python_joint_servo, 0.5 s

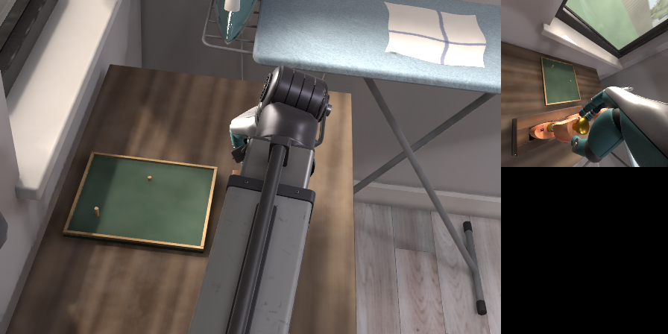R joints 2 101 45 14 -71 -51, 648 25 275, 7 -24 -97, 72 68 -12, 37, tips 15 21 122, 23 73 123, 6 74 123, -9 31 78, -18 32 69. Torso joints 710. Base. Camera -167 -30 1053, 72 6 -69, 17 -98 9
arm.servo_j([0.027, 1.754, 0.045, 0.247, -1.245, -0.888])
arm.gripper.move(0.037)
arm.move_thumb(0.015, 0.021, 0.122)
arm.move_index(0.023, 0.073, 0.123)
arm.move_middle(0.006, 0.074, 0.123)
arm.move_ring(-0.009, 0.031, 0.078)
arm.move_little(-0.018, 0.032, 0.069)
torso.move(0.710)
base.move(0.000, 0.000, 0.000)

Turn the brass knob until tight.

arm.servo_j([0.120, 1.727, 0.127, 0.585, -1.735, -1.936])
arm.move_middle(0.006, 0.073, 0.123)
arm.move_little(-0.018, 0.033, 0.070)
